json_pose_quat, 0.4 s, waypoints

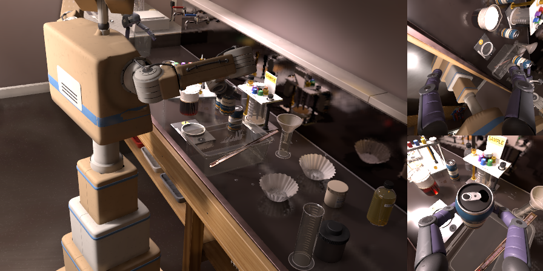R 540 -74 259, 71 38 -59, 47 -88 -1, 56, tips 0 -38 146, 0 35 146. L 407 422 354, 17 -50 -85, 54 -67 50, 126, tips 0 74 146, 0 -74 147. Base. Camera -638 -1334 1059, 56 66 -50, 79 -61 7
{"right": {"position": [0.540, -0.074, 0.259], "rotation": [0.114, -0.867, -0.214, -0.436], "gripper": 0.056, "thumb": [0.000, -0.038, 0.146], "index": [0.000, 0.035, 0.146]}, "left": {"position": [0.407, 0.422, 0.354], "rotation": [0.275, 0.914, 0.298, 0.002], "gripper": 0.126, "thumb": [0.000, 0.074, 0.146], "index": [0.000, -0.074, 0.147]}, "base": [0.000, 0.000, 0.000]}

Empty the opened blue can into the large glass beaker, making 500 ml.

{"right": {"position": [0.541, -0.074, 0.259], "rotation": [0.114, -0.867, -0.214, -0.435], "gripper": 0.042, "thumb": [0.000, -0.016, 0.141], "index": [0.000, 0.003, 0.136]}, "left": {"position": [0.408, 0.423, 0.354], "rotation": [0.276, 0.914, 0.298, 0.001], "thumb": [0.000, 0.075, 0.146]}, "base": [-0.048, -0.113, -0.012]}
